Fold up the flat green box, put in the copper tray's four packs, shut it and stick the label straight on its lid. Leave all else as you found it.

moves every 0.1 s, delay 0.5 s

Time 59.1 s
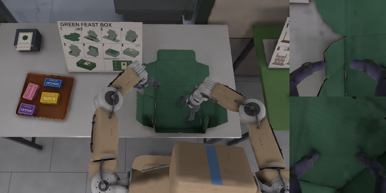C571 R552820342475596488540499408076t500454646i500546647e602729312 L508809372528596507596472496038t500529630i500475629e464719321

L495499498500500501500i500495504
Ri500492501 L488498498500500503500i500495504
L480504499501500504500i500496502
L474513500501500504500i500498500
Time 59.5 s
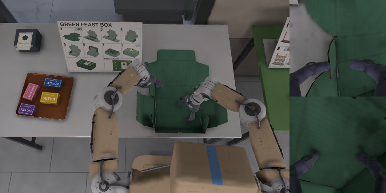C571 R552820342475596488540499408076t500454646i500546647e602729312 L510807372531595506595469496033t500529630i500479627e465719321

L476523501500500501500
Rt500499500 L484529502500500497500i500499499
L493530501500500496500
L500525500500500497500
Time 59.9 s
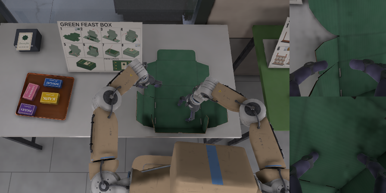C571 R552820342475596488540499408076t500454646i500546647e602729312 L507807372528596506596472496038t500529630i500474632e462718321

L507515499
L511504499
Rt500500499 L513497499
Rt500501500 L514496498
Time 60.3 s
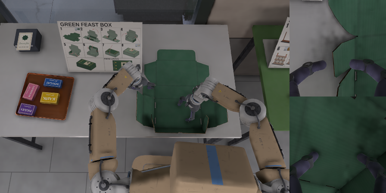C571 R552820342475596488540499408076t500454646i500546647e602729312 L498818373529596506596471496040t500529630i500472631e461726320

Rt500501500i500493501 L510496499
Rt500501501
hold
R501509498
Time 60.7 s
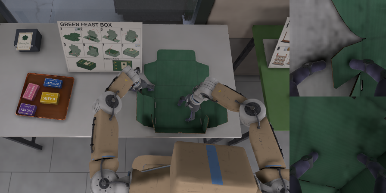C571 R552820342475596488540499408076t500453646i500546646e602729312 L501823373531595506595469496040t500529630i500472630e464730320

hold
hold
hold
L500499498
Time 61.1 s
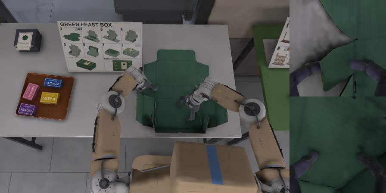C571 R552820342475596488540499408076t500453645i500546646e602729312 L504822373531595506595470496040t500529630i500472630e466729320

Ri500492502
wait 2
Rt500501501 L497498500t500494500i500505500
L496497501
L499492501501500500500i500505500
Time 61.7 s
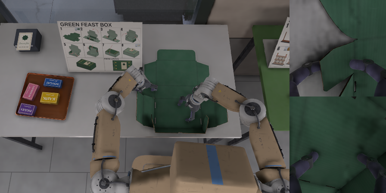C571 R552820342475596488540499408076t500454646i500546646e602729312 L504822373531595506595469496040t500529630i500472630e466729320

L504487501502500500500t500498500i500505500
L508484501504500502500i500505500
L511484500504499504500t500498500i500505500
Rt500500501 L514485500503499506500t500497500i500505500
L516488500503499508500t500496500i500500499
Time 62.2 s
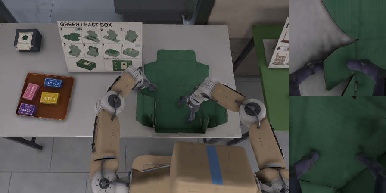C571 R552820342475596488540499408076t500454646i500547647e602729312 L503821373531595506595469496030t500523630i500476630e465728320

L516491500503499510500t500496500i500499500
L515493500502498512500t500496500
Ri500491501 L511497500501498512500t500497500
L508499500501499510500t500497500
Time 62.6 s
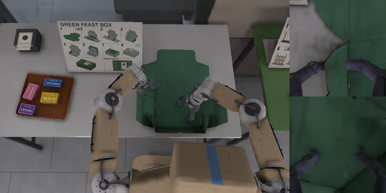C571 R552820342475596488540499408076t500454646i500547647e602729312 L507815374526596512597475495023t500521630i500481631e466723321

Rt500499500 L505500499t500497500
L502499499t500497500
Lt500497500
Lt500497500
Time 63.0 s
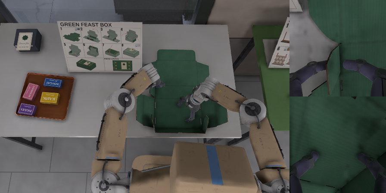C571 R552820342475596489540500408076t500454647i500546647e602729313 L513813375510598515599490497020t500516630i500480631e480722320

hold
Lt500497500
hold
Lt500497500
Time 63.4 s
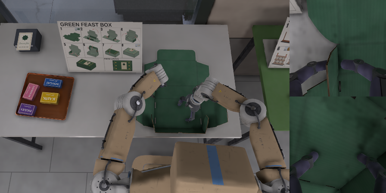C571 R552820342475596488540499408076t500453646i500546646e602729312 L514813375506599515600495497016t500513630i500480631e485723319

Lt500497500
hold
Lt500497500
Rt500500499 Lt500499498i500506497
Lt500495494i500515492
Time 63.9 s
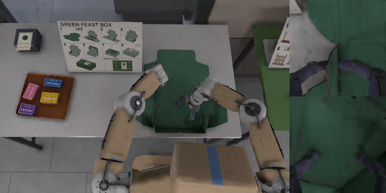C571 R552820342475596488540499408076t500453646i500546646e602729312 L514813375506599515600495497013t500509630i500480631e485723319

Lt500490491i500522487
Rt500501501 Lt500489491i500521487
Lt500488493i500519489
Lt500488492
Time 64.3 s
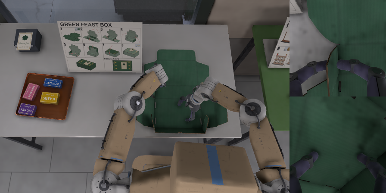C571 R552820342475596488540499408076t500453646i500546646e602729312 L514813375506599515600495497009t500505630i500480631e485723319

Rt500501501i500492502 Lt500487492i500520488
Lt500487491i500521487
Rt500502501
hold
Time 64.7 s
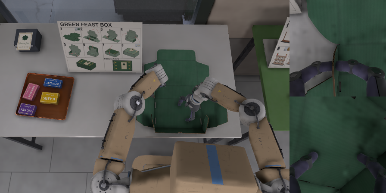C571 R552820342475596488540499408076t500453645i500546646e602729312 L514813375506599515600494497000t500503627i500488627e485723319

Ri500492502
hold
L500499498500500502500
L501496493501499505500
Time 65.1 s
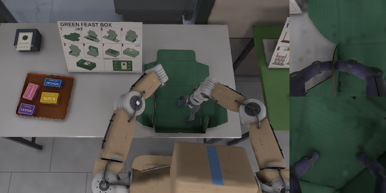C571 R552820342475596488540499408076t500454646i500546647e602729312 L514813375506599515600494498000t500502628i500487629e485722319

Rt500501500i500492501 L503493488503499508500
L504491481504499510500t500487489i500522485
L504490477504498510500e501492500
Re501506499 L502492474506498506500e491493502
L501494473507499503500
L500497473508500501500
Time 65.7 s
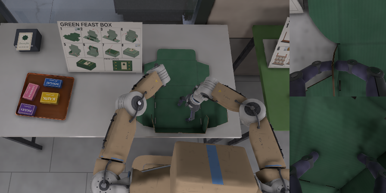C571 R552820342475596488540499408076t500454646i500546647e602729312 L514811374500598518600500499000t500502628i500488629e486721319

L501501473509501501500t500485488i500523484
Ri500490501 L502505474509501501500
Rt500499500 L502508474509500500500
L501512475509500500500
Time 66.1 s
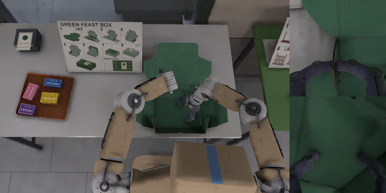C571 R551820342475596488540499408076t500455646i500547647e602729313 L515808365490596527600510502000t500503629i500488629e482716320

Rt500500501 L500515477509501500500
Rt500500501 L501516482507501500500
L501515487505500500500
L500513492
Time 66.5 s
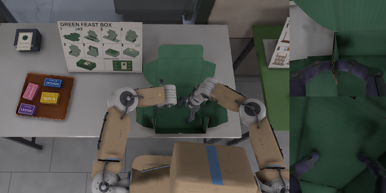C571 R552820342475596488540499408076t500454646i500547646e602729313 L515809356490591540599510503000t500503629i500488629e479716320

Ri500490502 L499510497501501500500i500523486
L500507499
hold
hold
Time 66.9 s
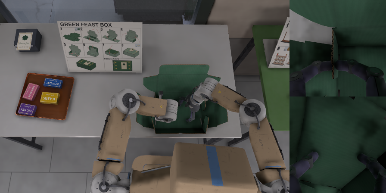C571 R552820341475596488540499408076t500454646i500546646e602729313 L515813349490586551600509504000t500503629i500488628e481720320

R501502498501500500500i500491501
R501495496
R498485495502504503500t500502500
R494474494502510506500t500501500i500501500
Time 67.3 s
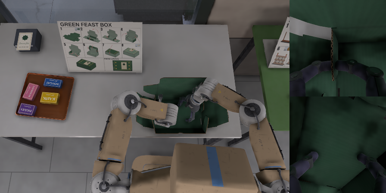C571 R552820341475596488540499408076t500453646i500546647e602729313 L514815348490585552600509504000t500502628i500487628e482722320

R490463493502519510500i500506499
R487458491501526513500t500499500i500507499
R486461487501525513500i500506499
R485469480501520510500
R484484468500511506500
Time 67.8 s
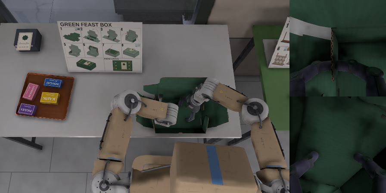C571 R551817340472596490536501407068t500454646i500538648e610727313 L515815348490585552600509504000t500502628i500487628e482721320

R484497457
R484503453
R486506456
R489514471 L500504499501500499500
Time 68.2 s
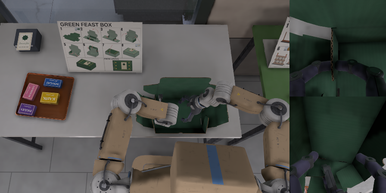C571 R546800337456589505502507400075t500453646i500545647e625727311 L515815348490585552600509504000t500502628i500487628e482721320

R493522488 L500503498503501499500
R496525500500500500500e496516497 L500503498504502498500
R497521506e497511498 L500503498505502497500
R498507514 L500503497506502497500
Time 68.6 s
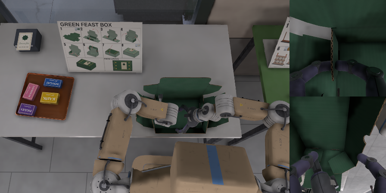C571 R539799319453588508496507400076t500453646i500546647e624731311 L515815348490585552600509504000t500502628i500487628e482721320

R499496521 L500503497506501498500
R500491523 L500502497506501498500
R500492522 L500502497506502497500
R500494519i500499500 L500502497505502497500
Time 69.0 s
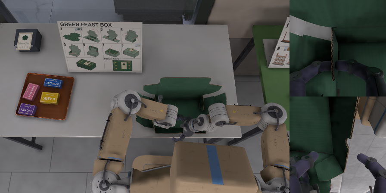C571 R536808315453588508496507400076t500453646i500546647e622737310 L515815348493583556600506503000t500502628i500487629e481722320

R500496515i500498500 L500503496504502497500
R500498509i500497500 L500505496505505494500
Ri500495501 L500508497506508491500
R499499501 L500507497504506493500e477508502
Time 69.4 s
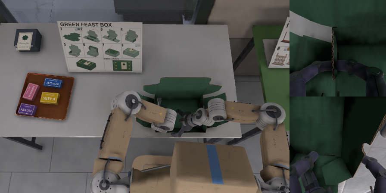C571 R536808324453588508496507400078t500453646i500548646e621735311 L515815348497577563600503501000t500502628i500487629e482724320

Ri500494501 L499504497t500486490i500524484e488505501
Ri500493500 Le495503500
Ri500492500
Ri500492500
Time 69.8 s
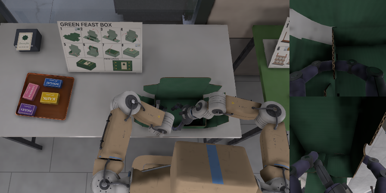C571 R536807330453588508496507400080t500453646i500550646e620734311 L515815348506572569600496495000t500502628i500487629e477726320

Ri500492500
Ri500492500
R500499500i500492500 L500504497502501498500
R500499501500500500500i500492500 L501507497505503497500e492511499
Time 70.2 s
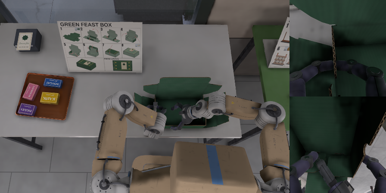C571 R536806330453588508496507400079t500453646i500549647e620733311 L515816348511570571599493492000t500502628i500487629e474727320

Ri500492500 L500509497507502497500e491518498
Ri500492500 L500509497508501498500e497520497
R500499501 L501508497507499500500e503523496
L501506497506498501500e502526494
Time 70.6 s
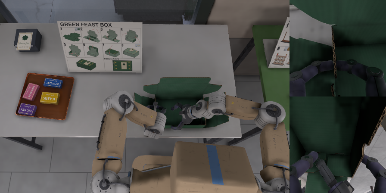C571 R536806330453588508496507400078t500453646i500548647e620734311 L515816348511570571599493492000t500502628i500487629e474727320

L501506497504498501500e502522494
Le503510496
hold
hold
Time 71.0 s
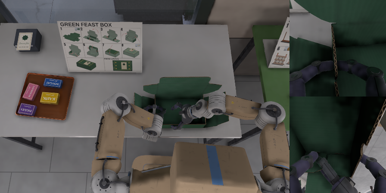C571 R536807330453588508496507400076t500453646i500546647e620734311 L515817349514562578599492489000t500502628i500487629e471736319

Ri500494500
R500496498t500507494i500498500
R501491494500499500500t500511488i500499500
R506483495500498500500t500511487i500501500
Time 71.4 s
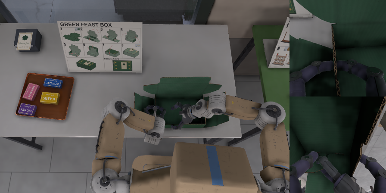C571 R536807330453588508496507400076t500453646i500545647e620734311 L515817349511558580599494491000t500502628i500487628e470741318

R514473499501498500500t500511489i500501500
R520470504504493498500t500508497i500496500
R524473507508485495500t500506504i500481498
R526478508512476492500t500495504i500490487
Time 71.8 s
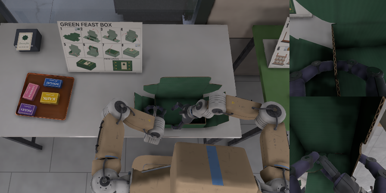C571 R536805329453588508496507400068t500460641i500545647e620733311 L515817349511558580599494491000t500502628i500487628e470741318

R530479509516469490500t500500497i500492484
R533480510519465490500i500498488
R535481509519464490500t500504498i500499500
R536483509519463492500t500506499i500486498e524478489
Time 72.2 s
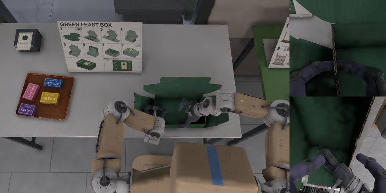C571 R544794331455589508508513401051t500471633i500539646e627724311 L515817349511558580599494491000t500502628i500487628e470741318

R537487509520462495500t500495501i500498498e530484484
R538490508520462497500t500497498i500502497
R537492508519462498500t500499499i500504499
R539494508518465500500t500502499i500502500
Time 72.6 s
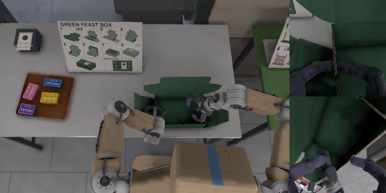C571 R558786335463592512555532423042t500472631i500530633e633713309 L515817349511558580599494491000t500502628i500487628e470741318

R542499506515471503500
R550506503511479508500
R557514501506487514500
R558525500502492521500
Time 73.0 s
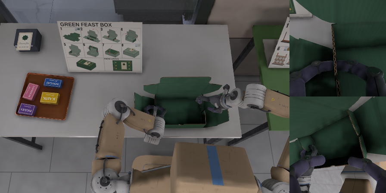C571 R574782339460590517587543476041t500470630i500528631e648709300 L515817349511558580599494491000t500502628i500487628e470741318

R551537500501494525500
R538546500501495523500
R518550499501496518500
R495543499501498511500
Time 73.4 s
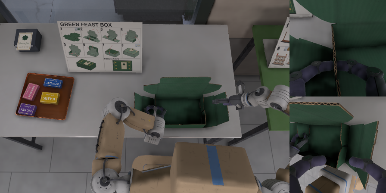C571 R595784341444581516583555511039t500472630i500528631e665715285 L515817349511558580599494491000t500502628i500487628e470741318

R477532498
R465516499
R459504499
R460496499500501498500
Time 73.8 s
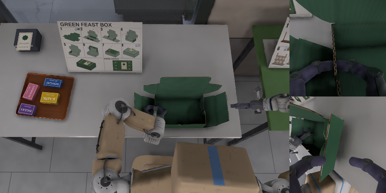C571 R611802341420559512560578517039t500472630i500528631e668730281 L515817349511558580599494491000t500502628i500487628e470741318

R464491499501501496500
R468490499502501493500
R469489499502502491500
R471490499502503490500t500499499
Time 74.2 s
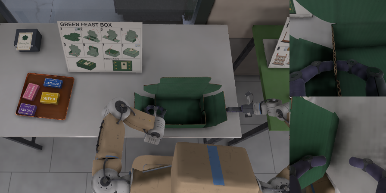C571 R598811340418556511557580518039t500472630i500528631e663737284 L515817349511558580599494491000t500502628i500487628e470741318

R473492499503502490500
R473494499503502490500e489492514
R474495499503502491500t500497502e487492516 L500506496
R479500498504502491500t500495504
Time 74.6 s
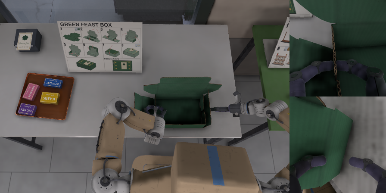C571 R585808340423563514564575518039t500472630i500528631e662736286 L515817349511558580599494491000t500502628i500487628e470741318

R487507498506503491500t500494505
R494511499508503491500t500494506 L500506496500500500500
R497512500508503490500t500495505
R497510501508504490500
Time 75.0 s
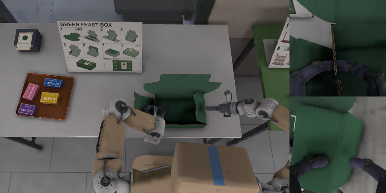C571 R575805341433571519574565518036t500475626i500528631e658733291 L515817349511558580599494491000t500502628i500487629e470741318

R497508502508504490500t500499502
R498506501506503493500t500502499i500495498
R499504501t500504498i500494498
hold
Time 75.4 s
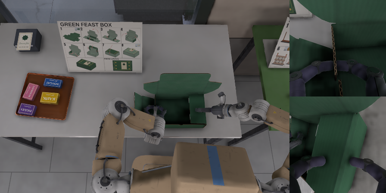C571 R572808341443577530582553521043t500469631i500528631e656733294 L515817349511558580599494491000t500502628i500487628e470741318

R499502500500500499500
R499501499
hold
hold
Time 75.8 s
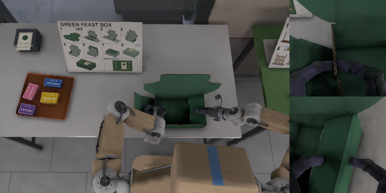C571 R572810342452579539588543521044t500467632i500528630e653734295 L515817349511558580599494491000t500502628i500487628e470741318

R499503501502502497500
R499506502505504493500
R500508503507505491500i500496500
R500509503508506490500 L500506496
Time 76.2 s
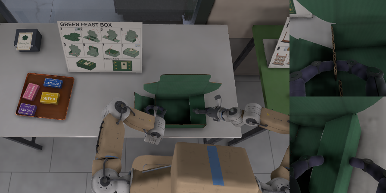C571 R572810342453579539588542521043t500468631i500527630e653734295 L515817349511558580599494491000t500502628i500487628e470741318

R500510504508507489500
R500509504508507489500t500505498i500496500
R501509504508507489500i500495500
R502508503508506490500t500505498i500495499
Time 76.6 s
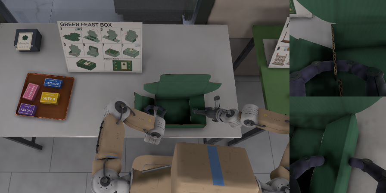C571 R572812343461580546592534519040t500469630i500525629e650735297 L515817349511558580599494491000t500502628i500487628e470741318

R503508503506505491500t500505499i500494499
R504506503504505493500t500505500i500493499
R504505502503504494500t500505500i500493499
R504504501502503496500t500506499i500493499
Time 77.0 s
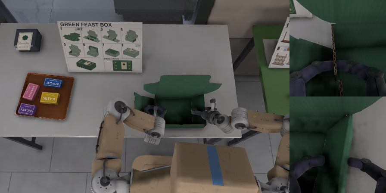C571 R573815345477578559597519513035t500471629i500523629e642738302 L515817349511558580599494491000t500502628i500487628e470741318

R503503501501503496500t500507499i500493499
R504503501501503496500t500507498i500493498
R504503502501503497500t500508498i500492498
R504502502500503497500t500509497i500491498
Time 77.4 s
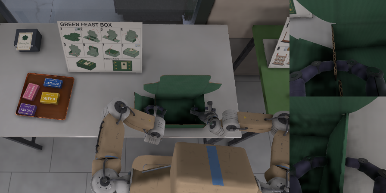C571 R574817347489575565599508507025t500476629i500517628e636742304 L515817349511558580599494491000t500502628i500487628e470741318

R503501501500502497500t500510497
R503501501500502497500t500511496i500490496
R502501501500502497500t500512495i500489495
R502500500500502497500t500513495i500487495
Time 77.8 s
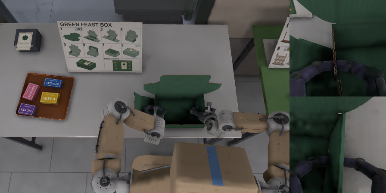C571 R575818347494574567600504504020t500478628i500514628e633744304 L515817349511558580599494491000t500502628i500487629e470741318

R502500500500502498500i500486494
R502500500500502498500
R502500500t500513493i500485491
R502500500500502498500
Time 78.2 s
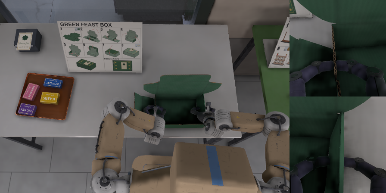C571 R575818347498574567600501501017t500479629i500513629e630746304 L515817349511558580599494491000t500502628i500487629e470741318

Rt500513492i500483490
hold
Rt500514492i500482489
hold
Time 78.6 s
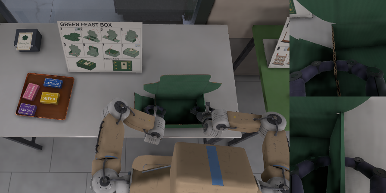C571 R576817347501574567600499500015t500481630i500513630e627748305 L515817349511558580599494491000t500502628i500487628e470741318

Rt500515491i500481488
R502499500
Rt500518490i500478486
hold
